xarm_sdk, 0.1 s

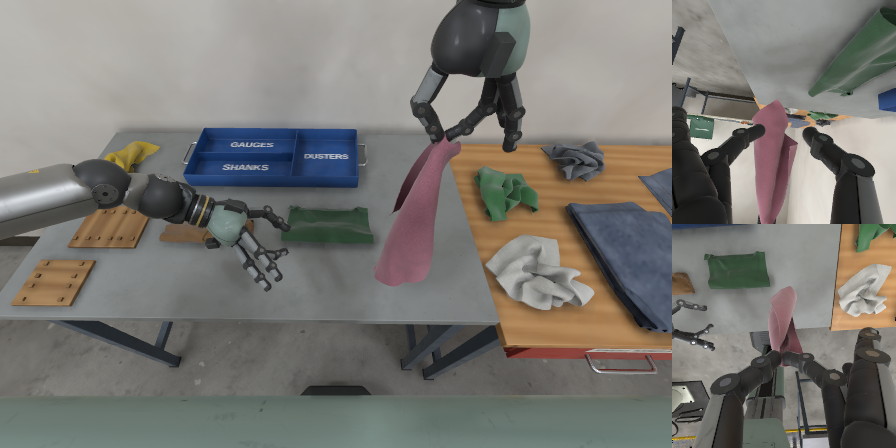R 448 -147 427, -1 -1 -100, 0 -100 1, 0, tips 0 -11 143, 23 88 141, 0 5 144, -23 78 145. L 450 114 160, 0 -82 -57, 100 3 -5, 43, tips 0 31 145, 23 -102 129, 0 -29 147, -23 -102 130. Base. Head 0 54. Camera 127 1 665, 58 0 -81, 0 -100 0
right.set_servo_cartesian([448.4, -146.5, 426.8, 179.2, 0.4, 0.0])
right.set_gripper_position(0)
right.move_thumb(0.0, -11.3, 143.5)
right.move_index(23.0, 87.6, 141.0)
right.move_middle(0.0, 5.0, 143.7)
right.move_ring(-23.0, 78.0, 145.2)
left.set_servo_cartesian([450.3, 114.2, 159.8, -175.1, 55.0, 95.7])
left.set_gripper_position(288)
left.move_thumb(0.0, 31.0, 145.4)
left.move_index(23.0, -102.0, 129.4)
left.move_middle(0.0, -29.4, 146.8)
left.move_ring(-23.0, -101.8, 130.0)
base.move(0.0, 0.0, 0.0)
head.move(0.0, 54.4)

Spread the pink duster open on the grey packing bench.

right.set_servo_cartesian([448.3, -146.5, 426.8, 179.2, 0.4, 0.0])
right.move_thumb(0.0, 0.2, 138.3)
right.move_index(23.0, 89.2, 140.3)
right.move_middle(0.0, -10.6, 135.7)
right.move_ring(-23.0, 78.2, 145.2)
left.set_servo_cartesian([451.6, 109.5, 162.7, -168.2, 54.3, 104.2])
left.set_gripper_position(291)
left.move_thumb(0.0, 30.6, 145.4)
left.move_index(23.0, -101.5, 129.9)
left.move_middle(0.0, -28.8, 146.8)
left.move_ring(-23.0, -102.8, 129.4)
base.move(-0.1, 0.1, 0.0)
head.move(-0.2, 54.4)
